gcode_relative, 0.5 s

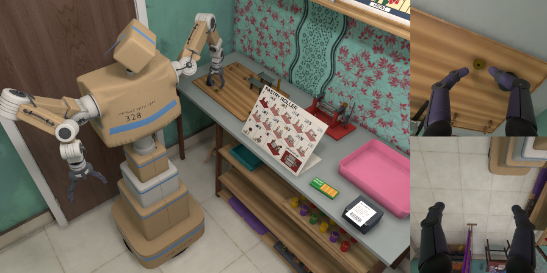R 273 -383 229, 0 0 -100, 0 100 0, 126, tips 0 -74 146, 0 74 147. L -158 624 58, 0 0 -100, -92 -38 0, 38, tips 0 27 146, 0 -27 147. Base. Camera 1254 -504 1345, -58 42 -69, 60 80 -2

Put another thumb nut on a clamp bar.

T1 G91 G1 X-0.1 Y0.3 Z0.1
T2 G91 G1 X-0.3 Y0.1 Z-28.3 A0.0 B0.0 C0.0 S37.8
